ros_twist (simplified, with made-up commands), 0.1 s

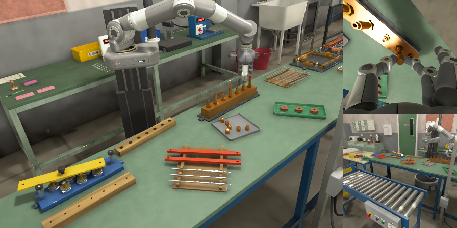R 112 668 139, -4 2 -100, -94 33 5, 13, tips 0 -19 175, 30 94 176, 0 18 178, -30 95 176. Base. Camera 1590 191 801, -87 2 -50, 7 99 -9

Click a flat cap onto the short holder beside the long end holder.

twist: {linear: {x: -0.011, y: -0.028, z: -0.031}, angular: {x: 0.00, y: 0.00, z: 0.00}}
gripper: {position: 0.000}
thumb: {thumb_x: 0.000, thumb_y: 0.000, thumb_z: 0.000}
index: {index_x: 0.000, index_y: 0.000, index_z: 0.000}
middle: {middle_x: 0.000, middle_y: 0.000, middle_z: 0.000}
ring: {ring_x: 0.000, ring_y: 0.000, ring_z: 0.000}
cmd_vel: {linear: {x: 0.000, y: 0.000}, angular: {z: 0.00}}
